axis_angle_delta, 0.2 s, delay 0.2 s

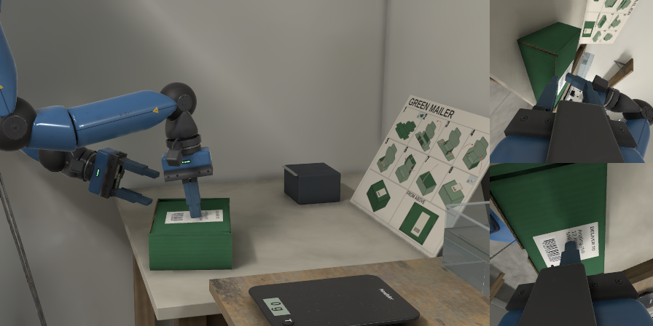R 488 -68 935, 14 -2 -99, 99 -8 14, 0. L 395 21 962, 89 -38 -26, 27 -2 96, 50. Base. Camera 419 -1516 1379, 11 97 -23, 99 -12 0

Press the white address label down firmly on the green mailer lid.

right position: -1.8 0.1 0.9; rotation: 0.23 0.97 -0.04 0.3
left position: 0.4 1.8 0.3; rotation: -0.29 -0.29 0.91 0.1; gripper: 5.0
base: 0.0 0.0 0.0
